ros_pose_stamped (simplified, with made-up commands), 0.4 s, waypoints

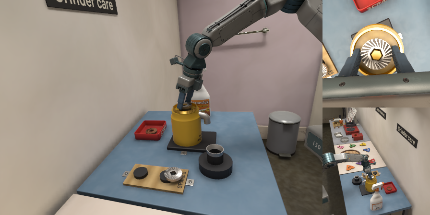R 598 -202 1061, 27 -18 -95, -56 -83 0, 55. Base. Camera 633 490 1320, 8 -93 -36, -99 -4 -12
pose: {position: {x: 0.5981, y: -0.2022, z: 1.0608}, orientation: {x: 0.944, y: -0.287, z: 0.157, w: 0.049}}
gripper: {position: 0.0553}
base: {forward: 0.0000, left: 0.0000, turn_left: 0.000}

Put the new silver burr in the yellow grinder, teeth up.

pose: {position: {x: 0.5981, y: -0.2022, z: 1.0597}, orientation: {x: 0.944, y: -0.287, z: 0.157, w: 0.050}}
gripper: {position: 0.0703}
base: {forward: 0.0001, left: 0.0000, turn_left: 0.000}
